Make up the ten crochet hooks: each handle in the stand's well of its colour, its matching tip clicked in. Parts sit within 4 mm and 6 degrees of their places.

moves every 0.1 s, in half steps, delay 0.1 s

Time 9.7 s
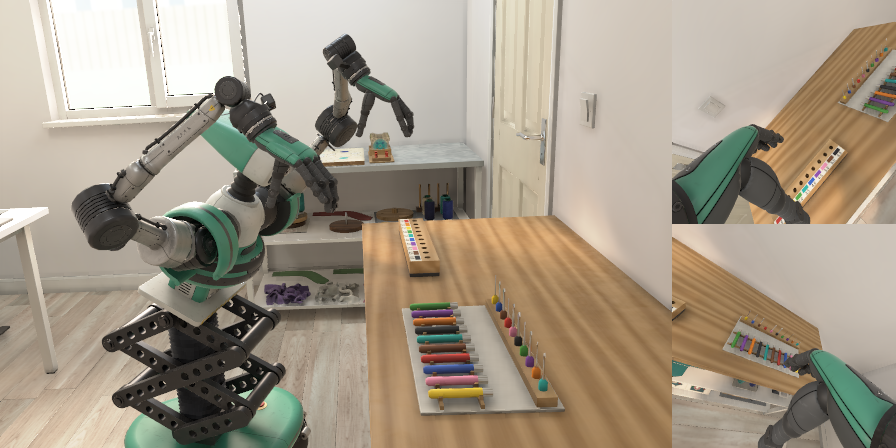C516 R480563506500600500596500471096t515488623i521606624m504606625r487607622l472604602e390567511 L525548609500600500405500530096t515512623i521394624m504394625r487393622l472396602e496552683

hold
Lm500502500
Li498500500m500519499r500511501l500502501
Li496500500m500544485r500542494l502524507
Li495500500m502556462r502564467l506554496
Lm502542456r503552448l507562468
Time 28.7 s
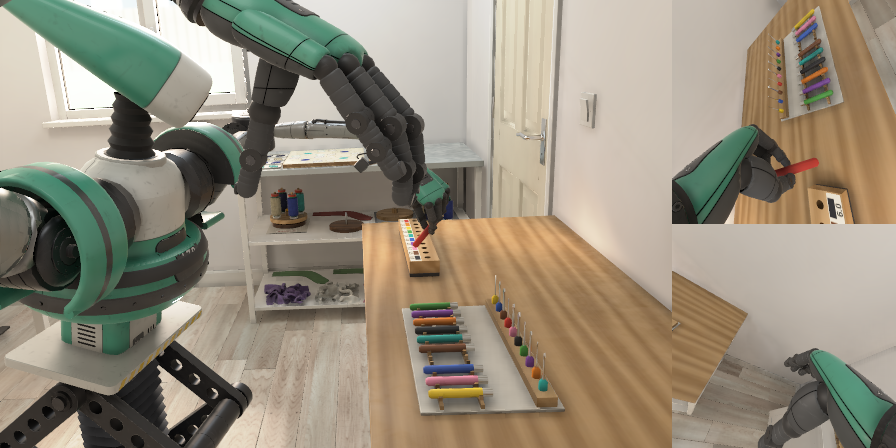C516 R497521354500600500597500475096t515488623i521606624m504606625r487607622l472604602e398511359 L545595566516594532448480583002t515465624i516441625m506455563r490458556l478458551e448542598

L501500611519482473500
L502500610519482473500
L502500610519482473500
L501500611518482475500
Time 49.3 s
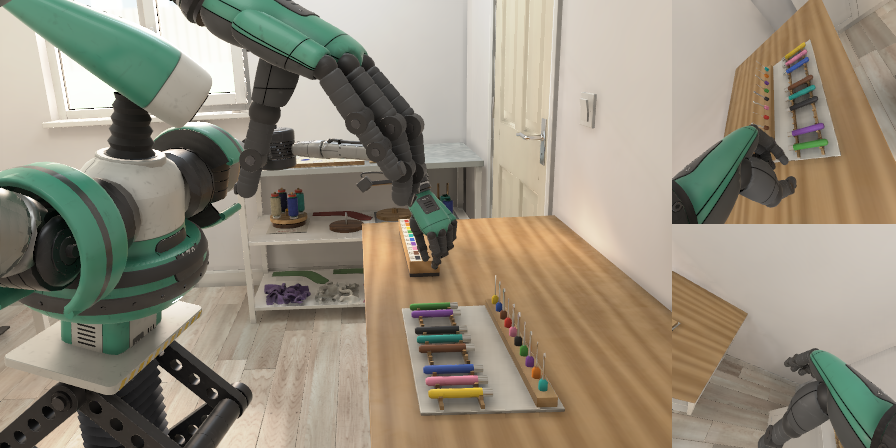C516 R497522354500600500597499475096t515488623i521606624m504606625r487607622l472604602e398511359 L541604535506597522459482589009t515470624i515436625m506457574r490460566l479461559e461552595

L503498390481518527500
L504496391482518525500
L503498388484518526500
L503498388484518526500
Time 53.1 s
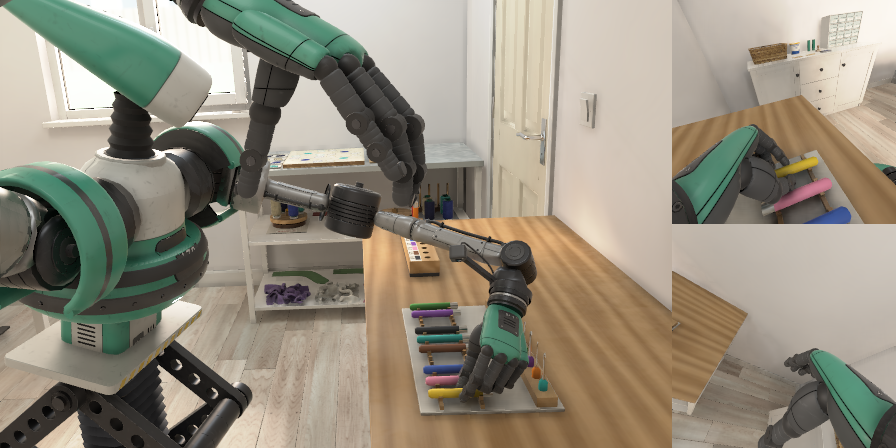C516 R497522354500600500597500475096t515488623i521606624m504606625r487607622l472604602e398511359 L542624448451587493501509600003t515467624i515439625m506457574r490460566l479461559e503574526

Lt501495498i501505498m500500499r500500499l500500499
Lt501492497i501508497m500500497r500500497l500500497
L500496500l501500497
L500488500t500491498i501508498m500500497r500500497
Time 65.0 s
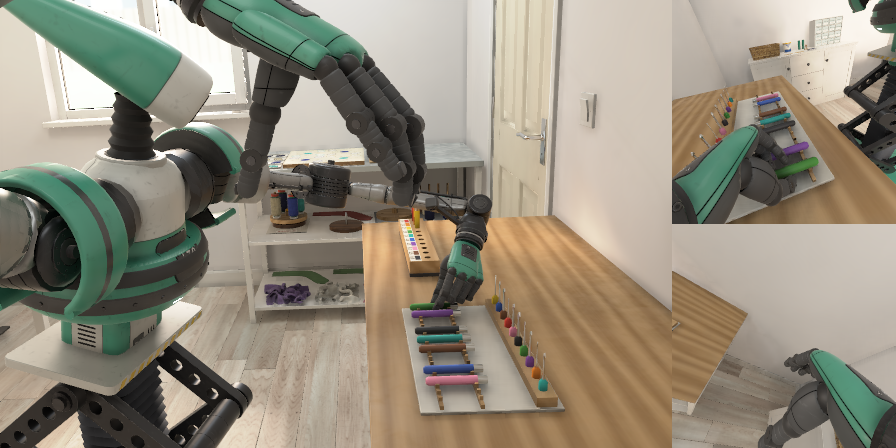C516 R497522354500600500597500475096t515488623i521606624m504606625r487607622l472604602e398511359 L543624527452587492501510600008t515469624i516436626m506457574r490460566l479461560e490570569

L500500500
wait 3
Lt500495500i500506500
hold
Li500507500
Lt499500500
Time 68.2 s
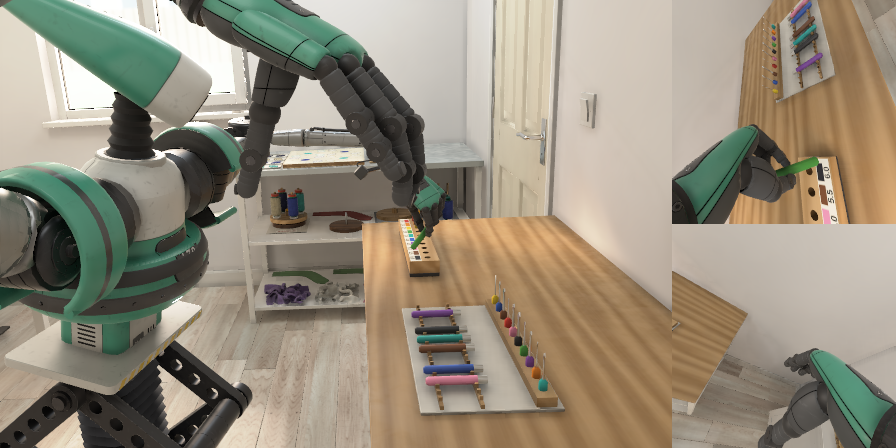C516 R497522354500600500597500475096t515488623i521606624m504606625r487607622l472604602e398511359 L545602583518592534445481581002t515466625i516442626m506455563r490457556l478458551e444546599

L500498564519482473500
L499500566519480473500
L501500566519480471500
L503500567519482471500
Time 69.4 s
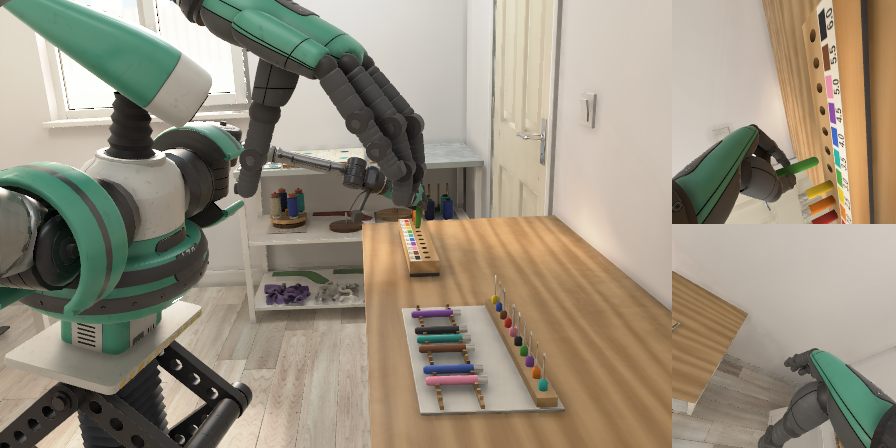C516 R497521354500600500597499475096t515488623i521606624m504606625r487607622l472604602e398511359 L547601629539553575412498547002t515466625i516442626m506455563r490457556l478458551e427550600

L501514515
L500510506
L499506502
hold
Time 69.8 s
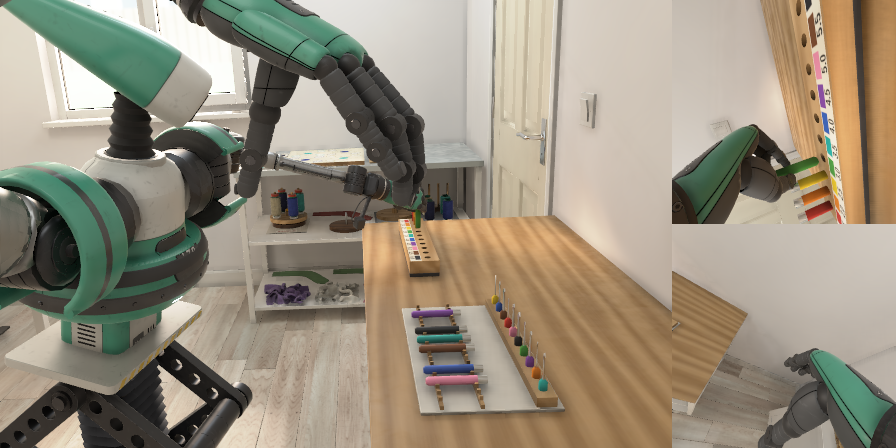C516 R497522354500600500597500475096t515488623i521606624m504606625r487607622l472604602e398511359 L547604636539549578410500544002t515466625i516442626m506455563r490457556l478458551e428553600

L500500500
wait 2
L501502498
L501504498
L501510498
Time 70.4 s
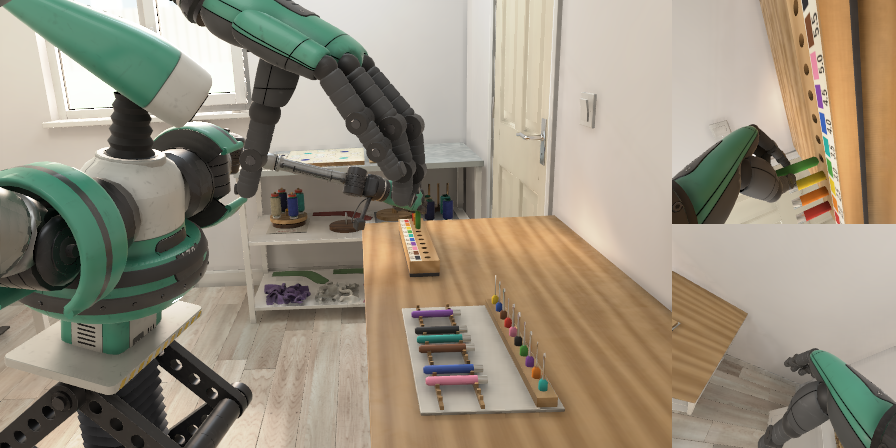C516 R497522354500600500597500475096t515488623i521606624m504606625r487607622l472604602e398511359 L547605636539549578410500544002t515466625i516442626m506455563r490457556l478458551e428553600

L501516498
L500522500
L500528500
L500530500
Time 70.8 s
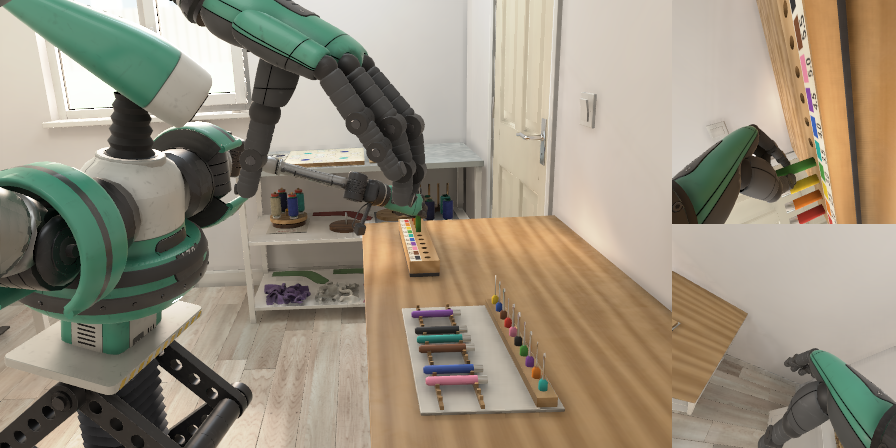C516 R497522354500600500597500475096t515488623i521606624m504606625r487607622l472604602e398511359 L548608636539549578410500544002t515466625i516442626m506455563r490457556l478458551e429555600

L500526500
L499516502
Li501509497
hold
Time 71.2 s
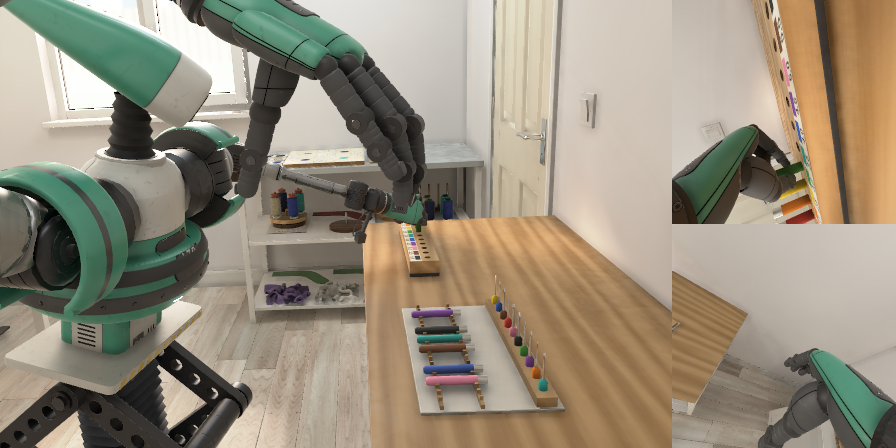C516 R497522354500600500597500475096t515488623i521606624m504606625r487607622l472604602e398511359 L548614636539549578410500544002t515466625i516442626m506455563r490457556l478458551e430558600

hold
Lt501494499i501505499
Lt500501500i500501500
Li500499500
Lt500502500i500499500
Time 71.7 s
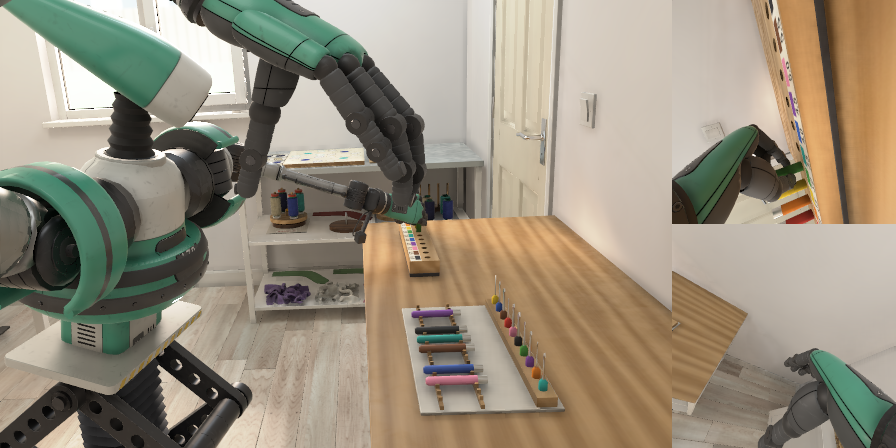C516 R497522354500600500597500475096t515488623i521606624m504606625r487607622l472604602e398511359 L548614636539549578410500544003t515467625i516441626m506455563r490457556l478458551e430558600

Lt500502500i500498500
Lt500503500i499497500
Lt500503499i499496499
Lt500501499m500499503r500501502l500500502
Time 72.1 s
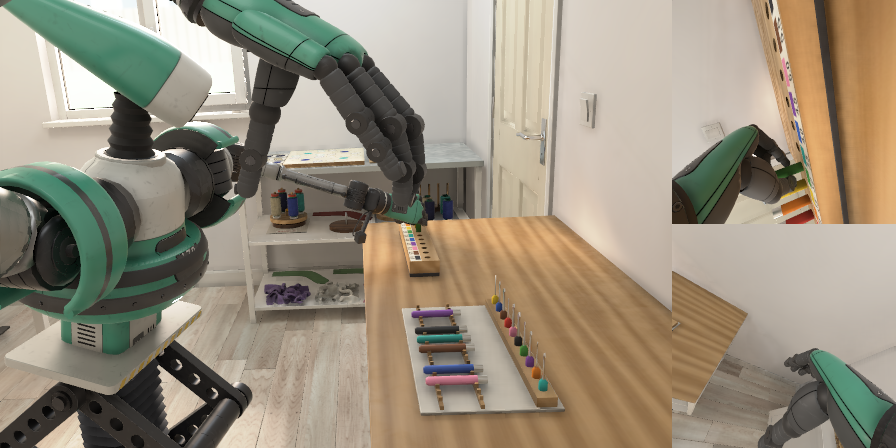C516 R497522354500600500597500475096t515488623i521606624m504606625r487607622l472604602e398511359 L548614636539549578410500544006t515469625i516440626m506455563r490457556l478458551e430558600

Lm500500505r500502506l500501504
Lt500499500m500503506r500502504
L498496495m500501506r500503504l501502505
L493490485m500499504r500501505l500501503
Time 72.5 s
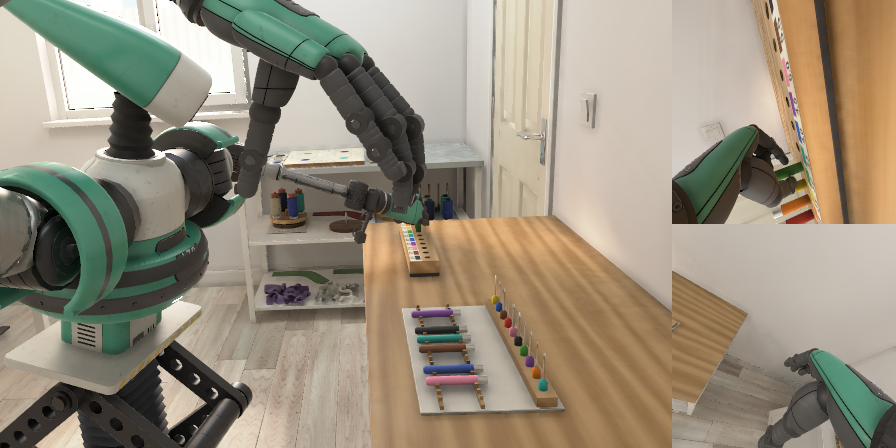C516 R497522354500600500597500475096t515488623i521606624m504606625r487607622l472604602e398511359 L548614636539549578410500544009t515470624i515436625m506456567r490459560l478459554e430558600

L485482467i500501500m500499504
L477472447499502502500l500500502e465490497
L476468427495506507500r500500502e471480498
L482472406490510515500m500500502r500500501e481462499
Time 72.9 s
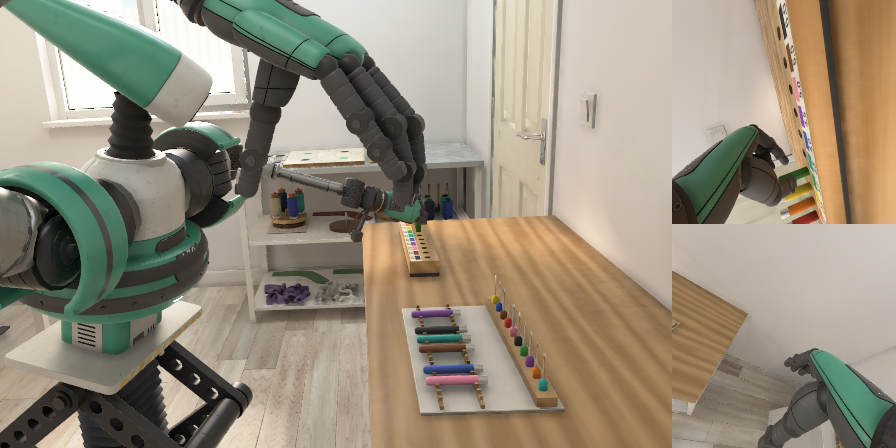C516 R497522354500600500597500475096t515488623i521606624m504606625r487607622l472604602e398511359 L545611631539549578410500545009t515470624i515436625m507456572r490460565l478460557e426557600

L489480393485514524500
L494486389481518527500
L499492393479520528500
L502494398479520528500l501501501e527476502
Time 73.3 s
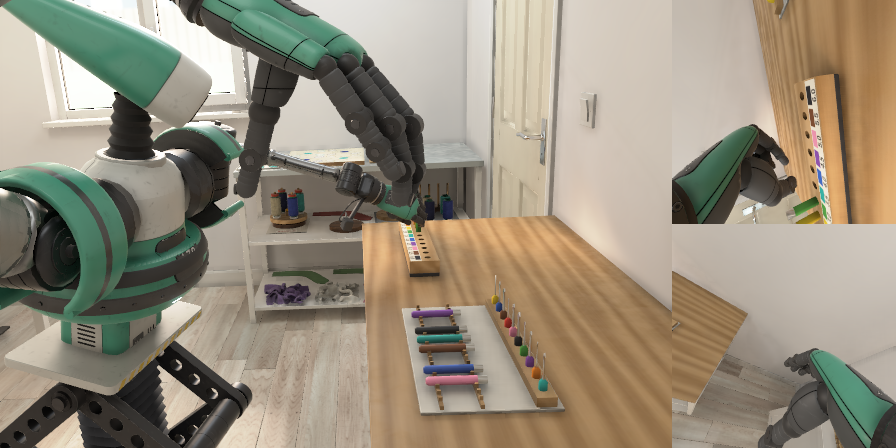C516 R497522354500600500597500475096t515488623i521606624m504606625r487607622l472604602e398511359 L542606608538562569416492554008t515470624i515437625m507456574r490460566l478460559e425547600

L501494404481520529500e533492502
L502494409481520529500e538500501
L502496415480520531500e540506502
L503496418479520528500
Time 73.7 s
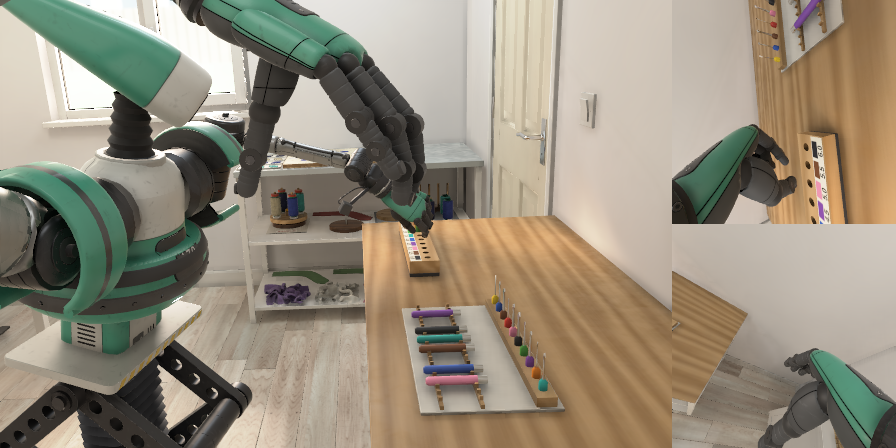C516 R497521354500600500597499475096t515488623i521606624m504606625r487607622l472604602e398511359 L542605589533576556426485565008t515470624i515437625m507456574r490460566l479461560e432544600

L505494419479520528500
L502496420479520528500
L502494420481520529500
L504496420481520529500
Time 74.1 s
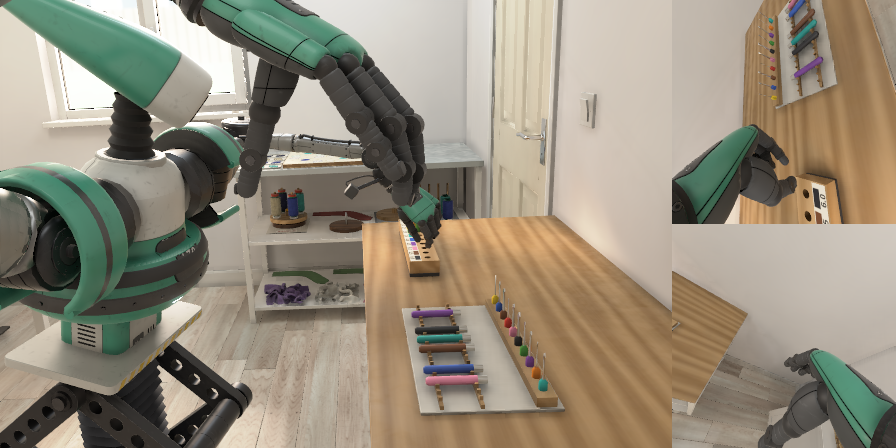C516 R497521354500600500597499475096t515488623i521606624m504606625r487607622l472604602e398511359 L542605569521590537442481580008t515470624i515437625m507456574r490460566l479461560e442547600

L504496420481518529500
L503496422481518529500
L503498422481520529500
L504498420479520528500
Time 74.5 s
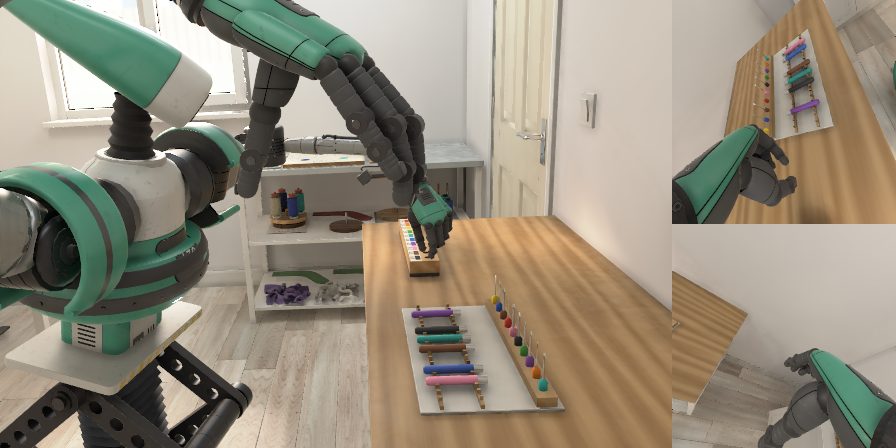C516 R497522354500600500597499475096t515488623i521606624m504606625r487607622l472604602e398511359 L542604551506597522459482589008t515470624i515437625m507456574r490460566l479461560e456551597

L505498419481518529500
L504498416481518529500
L505498412481520527500e571518454
L504498410481520527500e571514447
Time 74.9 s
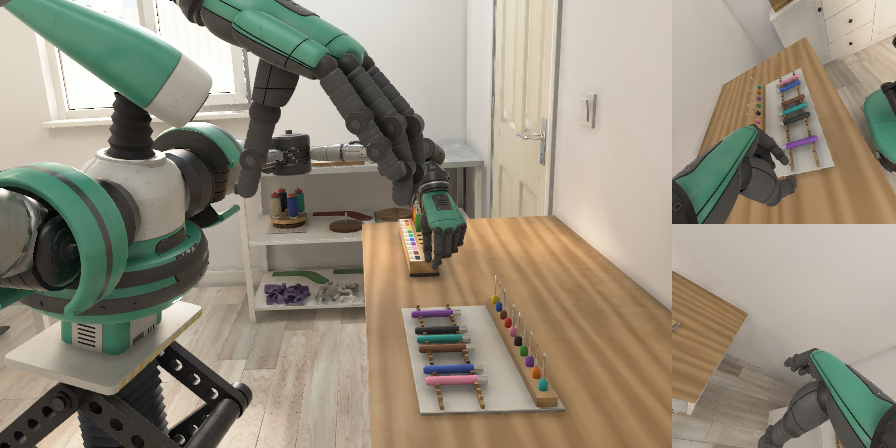C516 R497522354500600500597499475096t515488623i521606624m504606625r487607622l472604602e398511359 L542604533487599508475489596008t515470624i515437625m507456574r490460566l479461560e471556590

L504500403481520527500e572518439
L504506399481520529500e571524430
L505514395481518527500
L505524395482516525500
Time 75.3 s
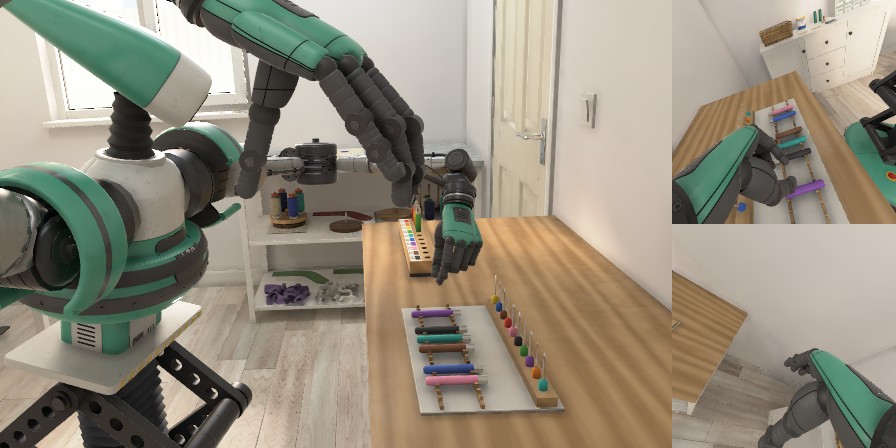C516 R497522354500600500597500475096t515488623i521606624m504606625r487607622l472604602e398511359 L542604512467594498492499600008t515470624i515437625m507456574r490460566l479461560e487560577

L501538411486514520500
L500548438491508514500
L500546466495504507500
L499536487
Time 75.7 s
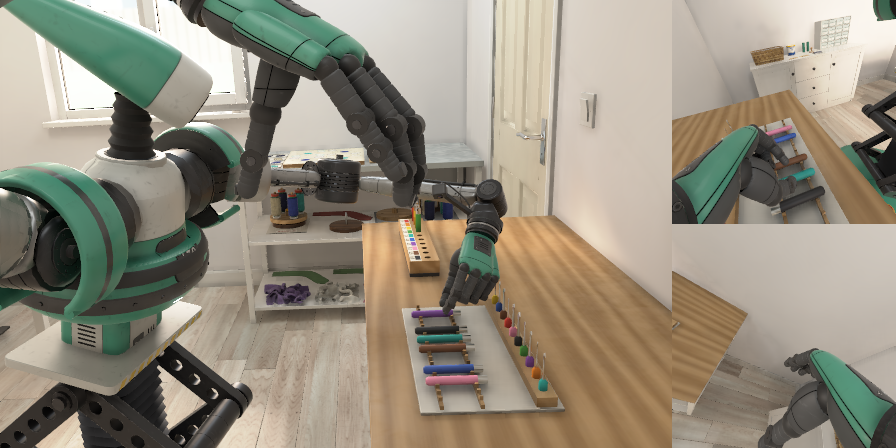C516 R497522353500600500597500475096t515488623i521606624m504606625r487607622l472604602e398511359 L543610495453588493501508600008t515470624i515437625m507456574r490460566l479461560e497567561

L499524497
L500514500
L500508500
hold
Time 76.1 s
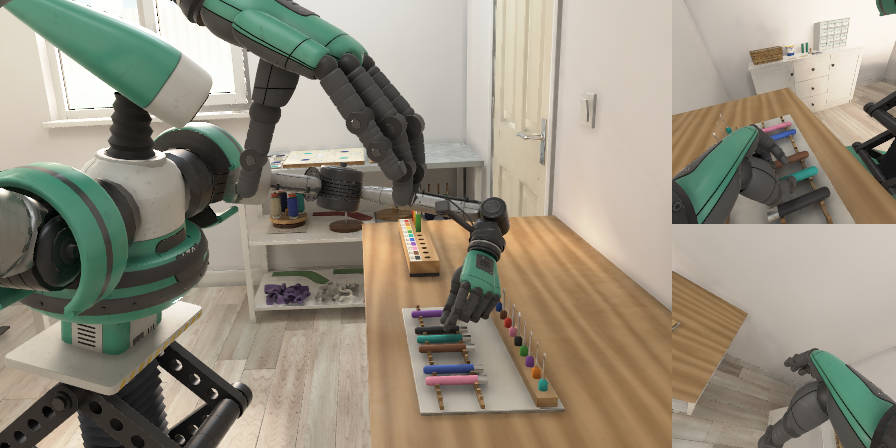C516 R497521354500600500597499475096t515488623i521606624m504606625r487607622l472604602e398511359 L543617492451587492502510600008t515470624i515437625m507456574r490460566l479461560e497570558

hold
hold
L499512502
L499524504
L497528501
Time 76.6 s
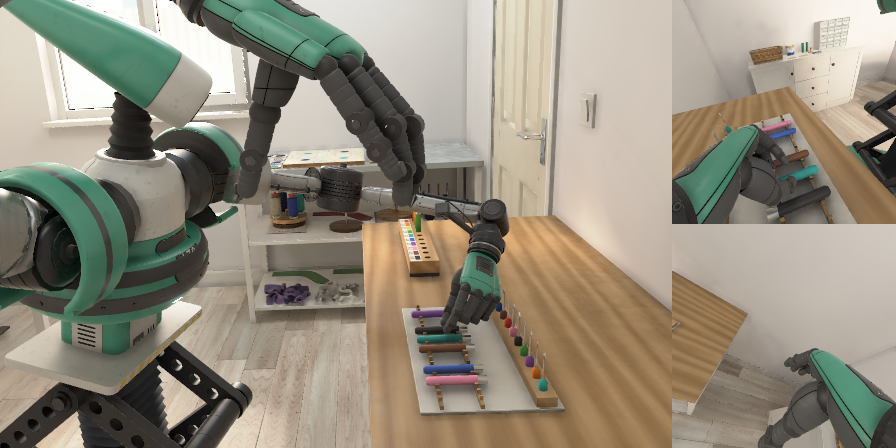C516 R497522354500600500597500475096t515488623i521606624m504606625r487607622l472604602e398511359 L543618492452587492502509600008t515470624i515437625m507456574r490460566l479461560e497570558

L500522500e501500496
L500516500
L500508500
L500504500
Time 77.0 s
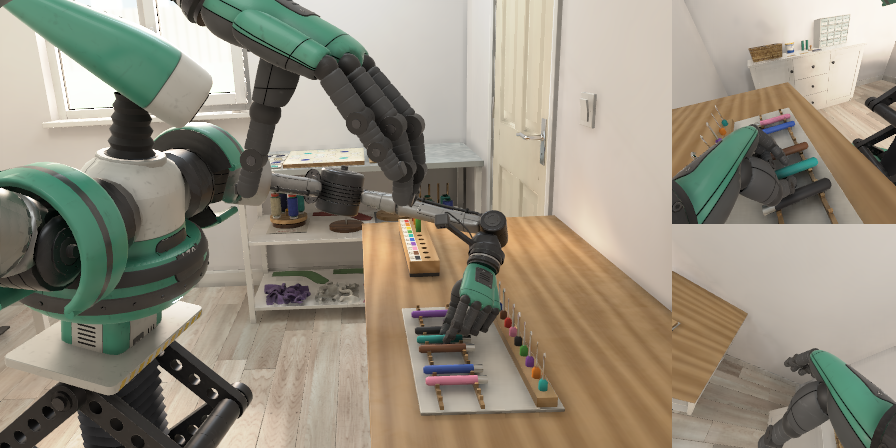C516 R497522354500600500597500475096t515488623i521606624m504606625r487607622l472604602e398511359 L543623492451587493501509600008t515470624i515437625m507456574r490460566l479461560e497571557

hold
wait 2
Lt500496500i501505500
hold
Lt500496500i501505500
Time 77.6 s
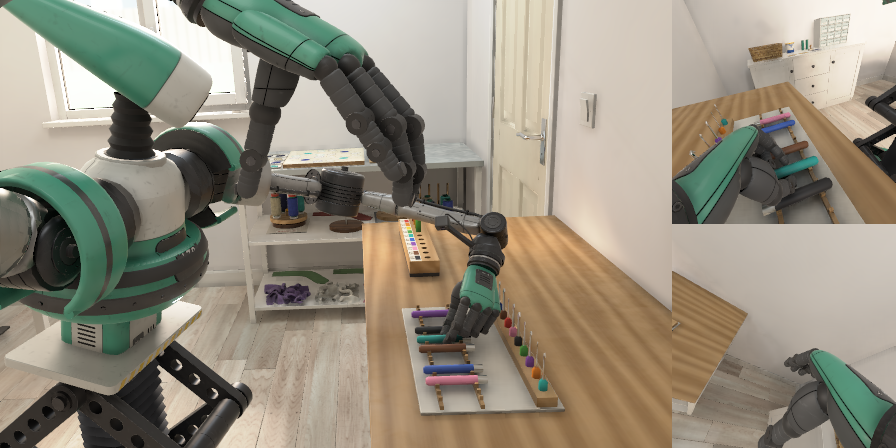C516 R497522354500600500597500475096t515488623i521606624m504606625r487607622l472604602e398511359 L543624492452587493502509600007t515469624i515437625m507456574r490460566l479461560e497571557

Li500501500
Lt500496499i500504499m500500499l500500499
Lt500492497i501509497m500500497r500500497l500500498
L498496499t500491497i501510497l501500497
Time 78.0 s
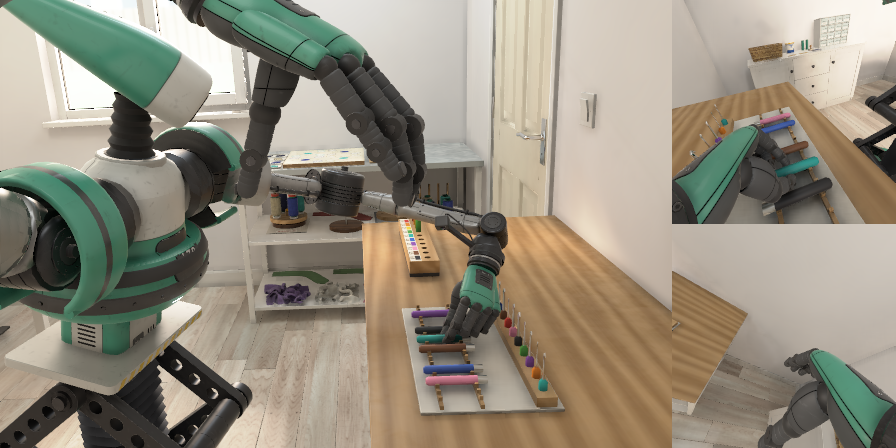C516 R497522354500600500597500475096t515488623i521606624m504606625r487607622l472604602e398511359 L543624492452587493502509600003t515467625i516440626m507456574r490460566l479461560e497571557

L498488499i502510497m500500497r500500497
L499474502t501491498m500500497r500500497l501499497
L500456504501500498500m500500497r500500497
L500442517504498495500m500500497r500500497l500500498
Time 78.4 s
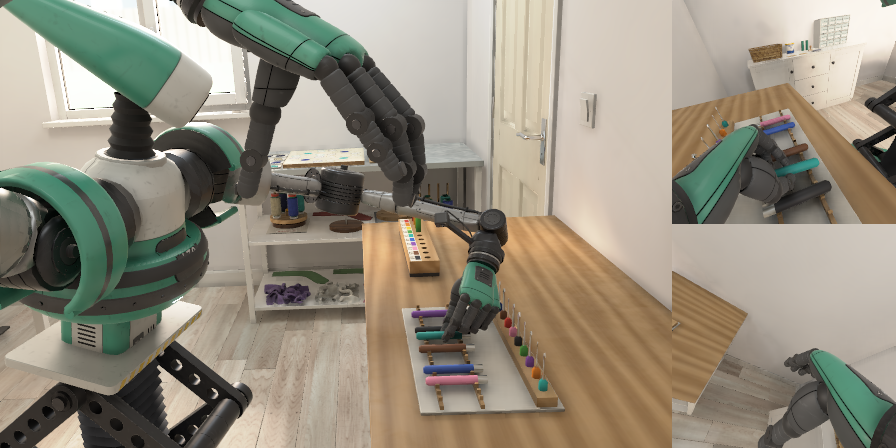C516 R497522354500600500597500475096t515488623i521606624m504606625r487607622l472604602e398511359 L542622492452587493502509600002t515466624i516442625m507456571r490460562l479461556e497571558

L501436539509492488500m500500497r500500497l500500498
L501438566513488483500
L501448590515484478500m500500497r500499497l500499498
L500462603516482474500e442460581
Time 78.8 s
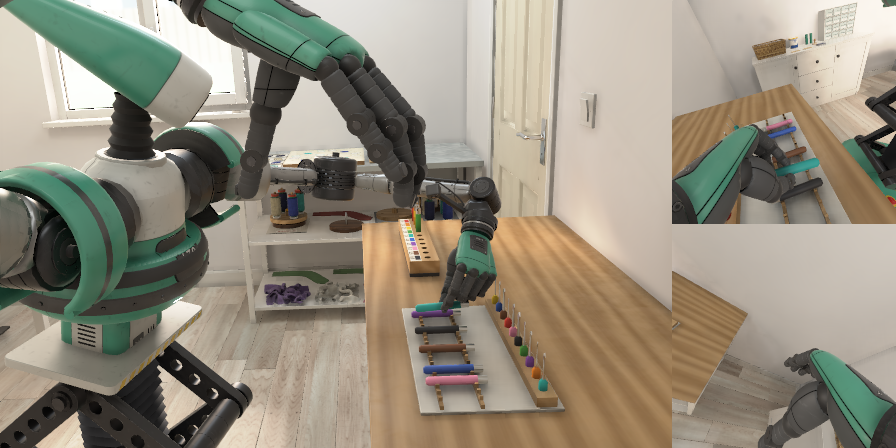C516 R497522353500600500597500475096t515488623i521606624m504606625r487607622l472604602e398511359 L543611498457590495498505600002t515466624i516441626m507456567r490460559l479461554e493565567

L498476602519480473500m500500497l500499498
L498484597519480471500
L499490594519480471500m500499498r499499499l500499499
L501492590519482473500
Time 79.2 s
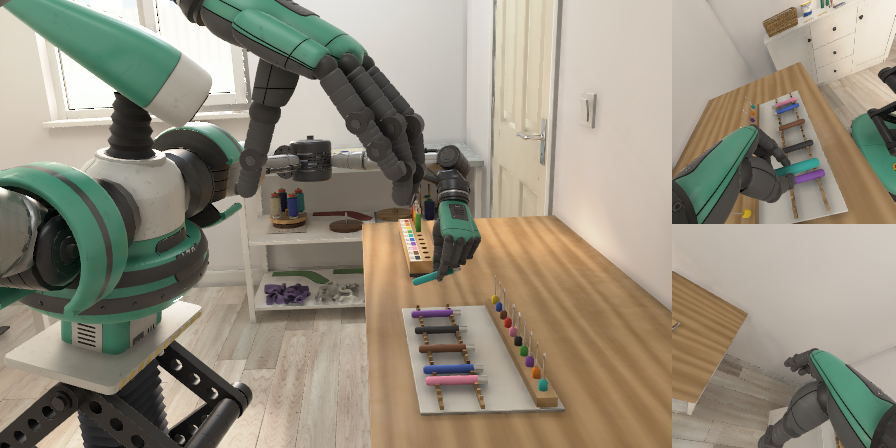C516 R497521354500600500597500475096t515488623i521606624m504606625r487607622l472604602e398511359 L543604519476597502484494599002t515466624i516441626m507456564r490459557l478459552e480557583

L500494585521482474500
L499496583521480472500t502491497r500498499
L499498583519480471500
L500498581519480471500
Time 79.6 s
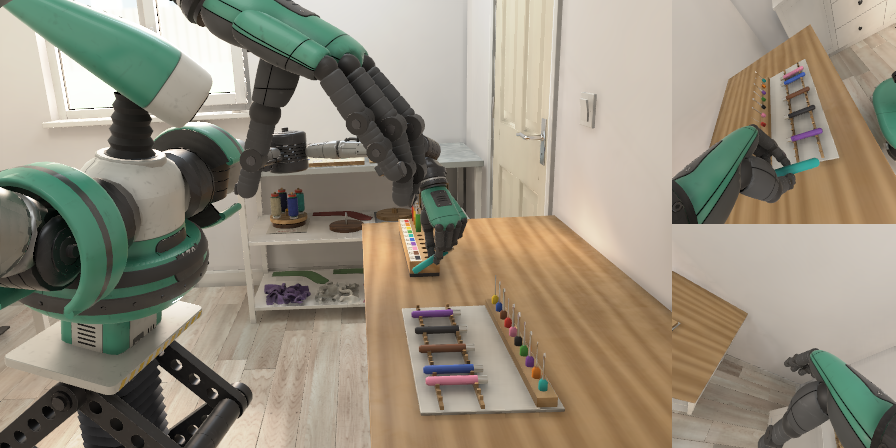C516 R497522354500600500597500475096t515488623i521606624m504606625r487607622l472604602e398511359 L544603541497599516466484593002t515466624i516441626m507455563r490458556l478459551e466554593

L500498579519482471500
L498498578519482473500
L499498578519480473500
L500498579519480471500
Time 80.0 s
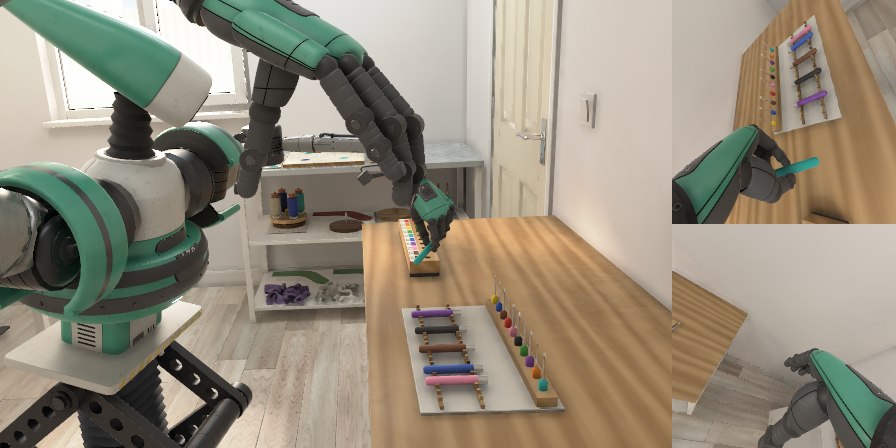C516 R497522354500600500597500475096t515488623i521606624m504606625r487607622l472604602e398511359 L545602558515594530450481584002t516466624i516441626m507455563r490457556l478459551e452550598

L500498579519480471500e443490509
L500500581519480471500
L501500584519480471500
L502502586519480471500
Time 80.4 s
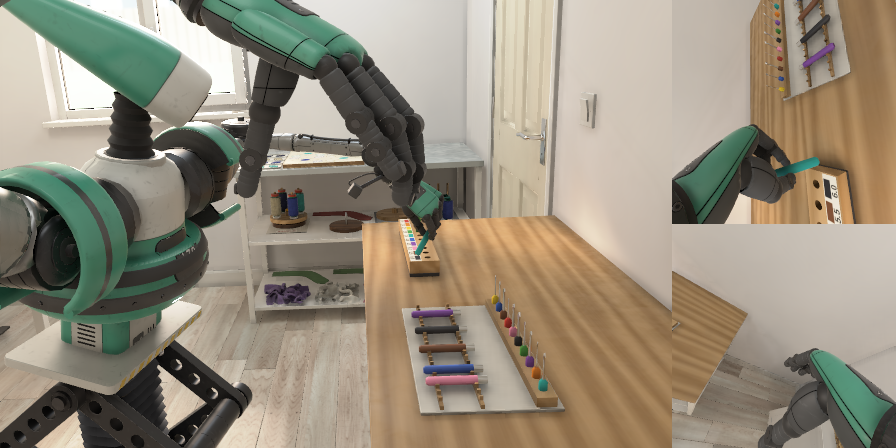C516 R497521354500600500597499475096t515488623i521606624m504606625r487607622l472604602e398511359 L545602576528584546434482573002t516466624i516441626m507455563r490457556l478459551e439547600

L501500588519480471500
L502500592521482472500e466500500
L502498599521482472500e470510500
L504498604519480473500
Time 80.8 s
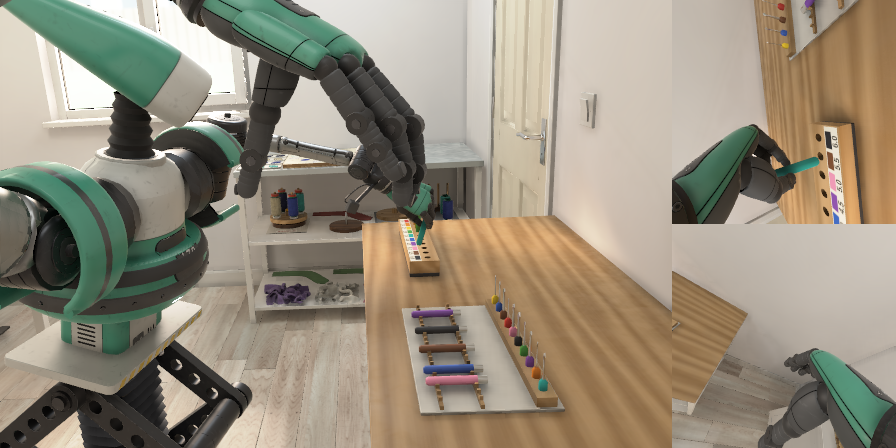C516 R497522354500600500597500475096t515488623i521606624m504606625r487607622l472604602e398511359 L546601595536570562421488560002t516466624i516441626m507455563r490457556l478459551e431545600

L504500608519482473500
L505502600517484477500
L503506584513488481500
L503512561509492488500
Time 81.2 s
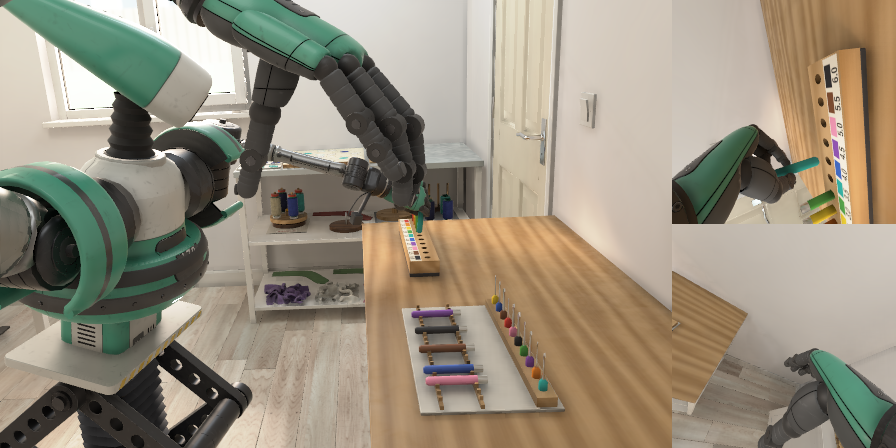C516 R497522354500600500597500475096t515488623i521606624m504606625r487607622l472604602e398511359 L547601618539554575412497548002t516466624i516441626m507455563r490457556l478459551e427548600

L501516537
L501514515
L500510504
L499506502
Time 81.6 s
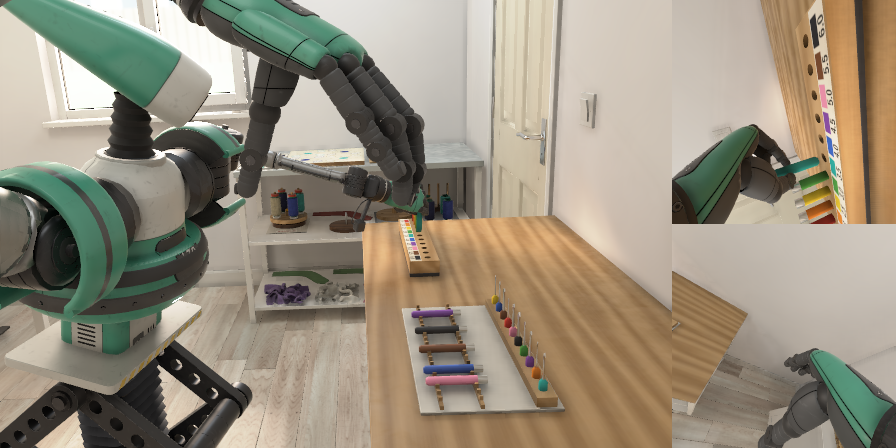C516 R497522354500600500597500475096t515488623i521606624m504606625r487607622l472604602e398511359 L547604627539549578410499545002t516466624i516441626m507455563r490457556l478459551e428551600

L500502500
hold
hold
L498500499500500496500
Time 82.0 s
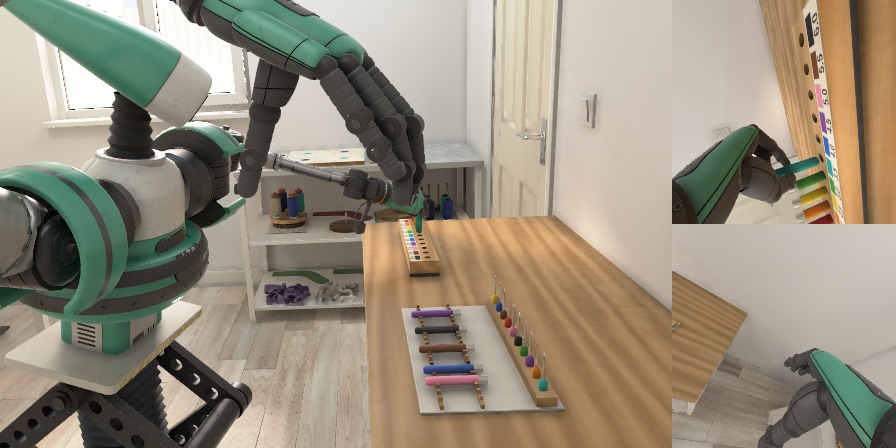C516 R497522354500600500597500475096t515488623i521606624m504606625r487607622l472604602e398511359 L547605627539549578410499544002t516466624i516441626m507455563r490457556l478459551e428552600

L498504499498500493500
L498510499
L500516500e498518499
L500522500e504520500
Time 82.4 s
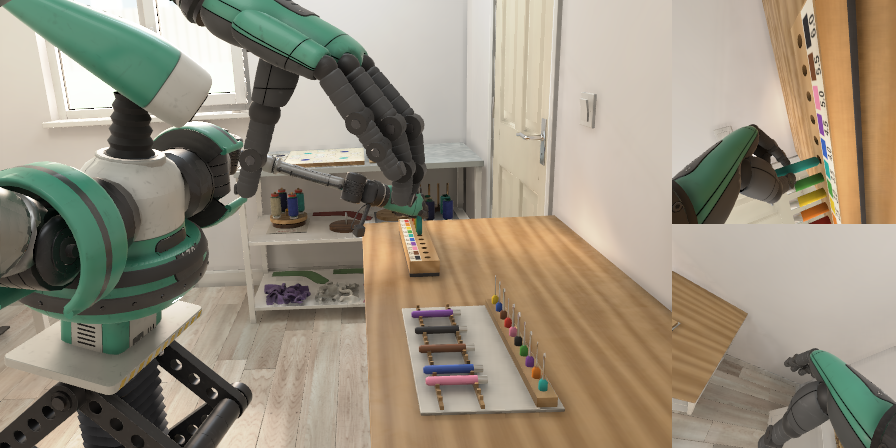C516 R497522354500600500597500475096t515488623i521606624m504606625r487607622l472604602e398511359 L547606627540548578410502544002t516466624i516441626m507455563r490457556l478459551e427553600

L500528500
L500528500
L500526500
L500516500
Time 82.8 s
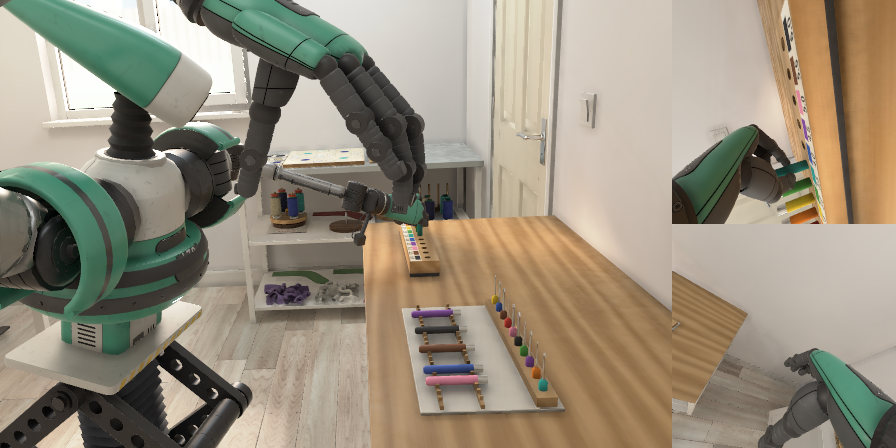C516 R497521354500600500597499475096t515488623i521606624m504606625r487607622l472604602e398511359 L547612627540548578410502544002t516466624i516441626m507455563r490457556l478459551e428557600

hold
hold
hold
Lt500496499i500505499
Lt500499500i500501500
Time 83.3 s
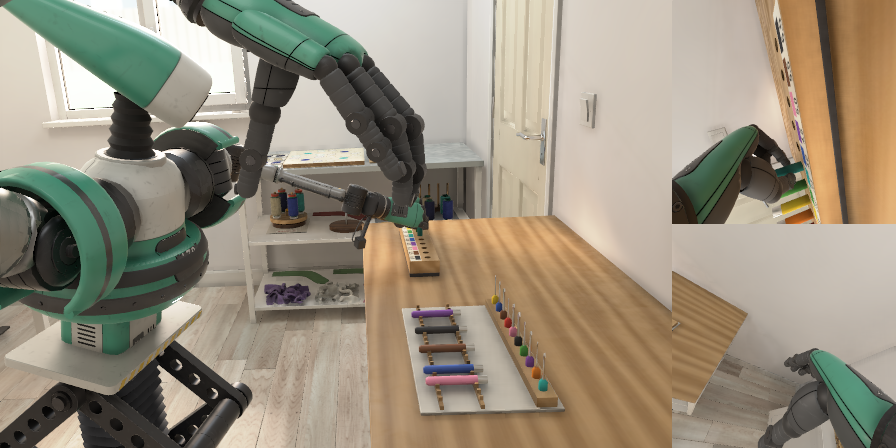C516 R497522354500600500597500475096t515488623i521606624m504606625r487607622l472604602e398511359 L547614627540548578410503544002t516466624i516441626m507455563r490457556l478459551e429558600

Lt500501500i500499500
Lt500502500i500499500
Lt500502500i500498500
Lt500502500i500497500
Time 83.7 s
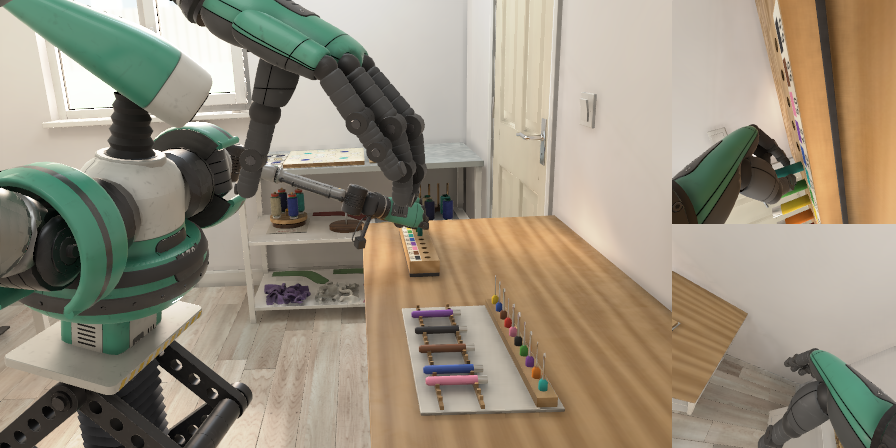C516 R497522354500600500597500475096t515488623i521606624m504606625r487607622l472604602e398511359 L547614627540548578410502544005t516468624i516440626m507455563r490457556l478459551e429558600

hold
Lm500502503r500502504l500500503
Li499499500m500501503r500501504l500501503
Lm500501507r500502507l501502506
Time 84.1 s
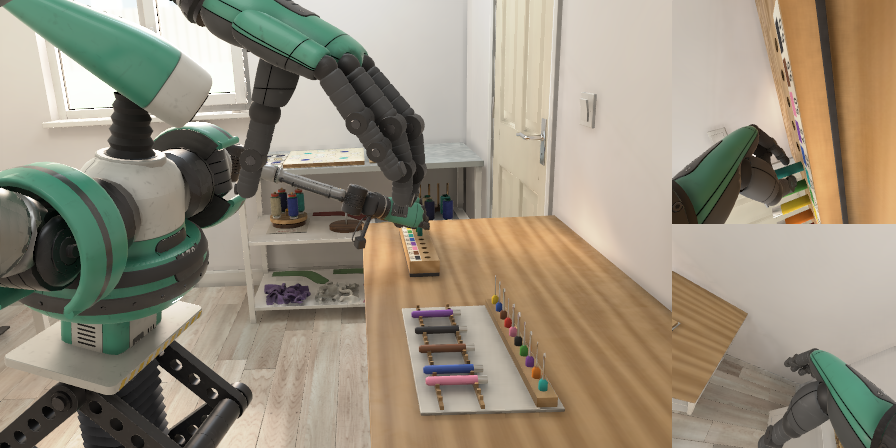C516 R497522354500600500597500475096t515488623i521606624m504606625r487607622l472604602e398511359 L547614627540548578410502544008t515469624i516437626m507456564r490458558l478459552e429558600

L495496496m500500504
L492490486r500500504l500500503
L485482471m499501504r500500502l500500502
L478472451497500501500r500500502l500500502
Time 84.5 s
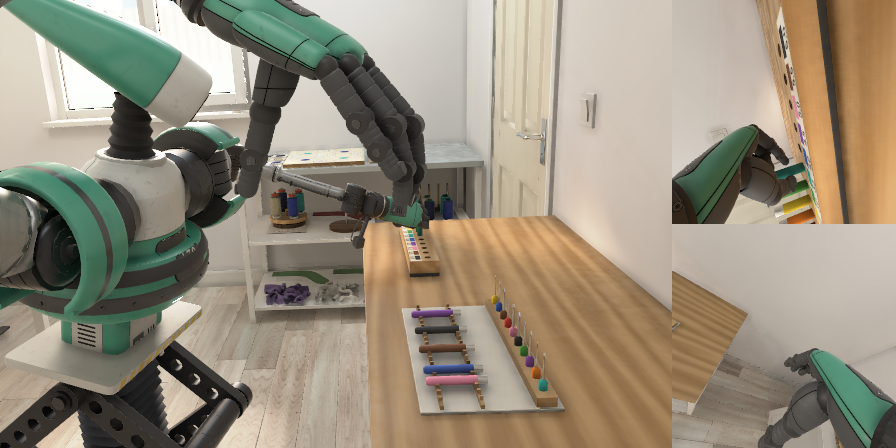C516 R497522354500600500597500475096t515488623i521606624m504606625r487607622l472604602e398511359 L546613626540549578410502545008t515469624i515436626m507456569r490459563l479460557e428557600

L475470429495504507500
L480472409491510512500m500500502r500500502
L487480397489514519500m500499502e502466501
L493486393485514522500e515472501
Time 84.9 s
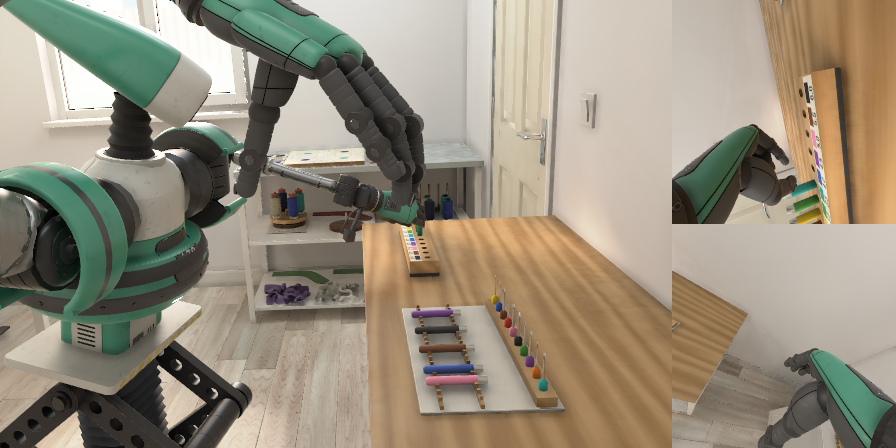C516 R497521354500600500597499475096t515488623i521606624m504606625r487607622l472604602e398511359 L542607611541553575412500548007t515469624i515436626m506458573r490459565l478461559e423553600

L496492390484516526500e525478503
L500496391481518527500
L503492394481520527500
L502496398481520529500
